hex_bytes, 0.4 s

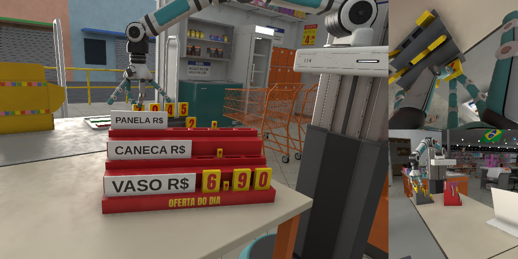R -207 152 905, 0 100 0, -53 0 85, 14, tips 0 -14 147, 112 -36 129, 9 13 147, -9 12 147, -112 -36 129. Base. Camera 338, 1 26 97, 100 -6 0

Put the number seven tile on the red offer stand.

7F48037C88027FE812FFF80090274F7CE80D82C77C74077088774B76C82A80E82A800800800
